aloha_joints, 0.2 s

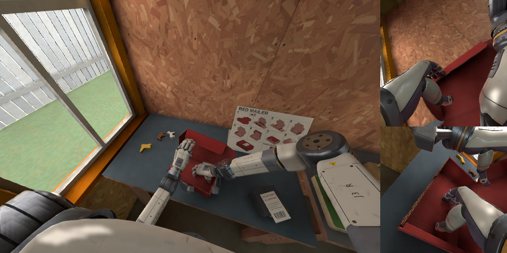R joints 80 9 -139 88 6 -7 79, 428 42 18, 1 1 -100, 20 98 1, 66, tips 15 7 124, 21 87 126, 4 91 126, -12 87 122, -27 89 109. L joints -16 1 -8 95 -6 28 4, 516 125 161, 93 -17 -33, -33 6 -94, 64, tips 15 -7 124, 21 -86 125, 5 -85 125, -12 -87 121, -27 -89 109. Torso joints 836. Camera 126 23 749, 67 20 -72, 28 -96 0
[-0.274, 0.012, -0.144, 1.665, -0.102, 0.486, 0.077, 0.67, 0.015, -0.007, 0.124, 0.021, -0.086, 0.125, 0.005, -0.085, 0.125, -0.012, -0.087, 0.121, -0.027, -0.089, 0.109, 1.389, 0.159, -2.429, 1.529, 0.112, -0.127, 1.370, 0.69, 0.015, 0.007, 0.124, 0.021, 0.087, 0.126, 0.004, 0.091, 0.126, -0.012, 0.087, 0.122, -0.027, 0.089, 0.109, 0.836]

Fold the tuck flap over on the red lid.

[-0.302, 0.008, -0.143, 1.719, -0.106, 0.428, 0.071, 0.65, 0.015, -0.007, 0.124, 0.021, -0.086, 0.125, 0.004, -0.083, 0.125, -0.012, -0.086, 0.121, -0.027, -0.089, 0.109, 1.380, 0.149, -2.439, 1.514, 0.117, -0.124, 1.371, 0.68, 0.015, 0.007, 0.124, 0.021, 0.087, 0.126, 0.004, 0.088, 0.126, -0.012, 0.086, 0.122, -0.028, 0.089, 0.109, 0.836]
